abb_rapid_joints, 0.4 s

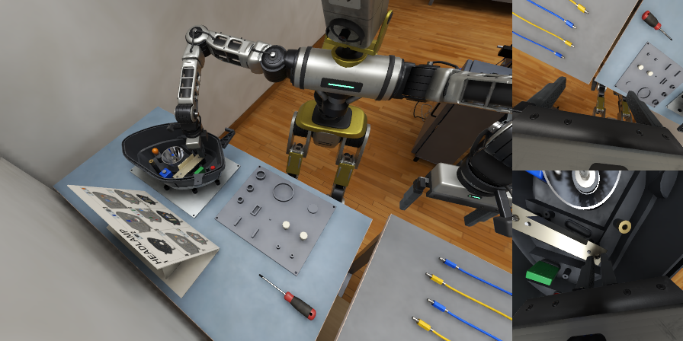R joints 61 103 -82 116 -93 70 83, 273 -468 95, -1 0 -100, -93 -37 1, 13. L joints 124 44 -103 87 -66 102 -137, 459 240 366, 0 0 -100, 0 -100 0, 110. Torso joints 395. Base. Camera 763 -15 836, -52 -23 -82, -32 94 -7
T_ROB_R: MoveAbsJ [61.4,102.9,-82.1,116.4,-93.3,69.8,82.8], vmax, fine, tool0;
T_ROB_R: g_MoveTo 12.9;
T_ROB_L: MoveAbsJ [124.2,44.1,-103.2,86.8,-66.3,102.3,-137.5], vmax, fine, tool0;
T_ROB_L: g_MoveTo 110.0;
Set_torso [395.4];
Set_base [0.0,0.0,0.0];

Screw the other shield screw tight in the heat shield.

T_ROB_R: MoveAbsJ [61.8,103.8,-82.9,116.4,-93.0,69.3,27.1], vmax, fine, tool0;
T_ROB_L: MoveAbsJ [124.2,44.0,-103.2,86.7,-66.3,102.4,-137.5], vmax, fine, tool0;
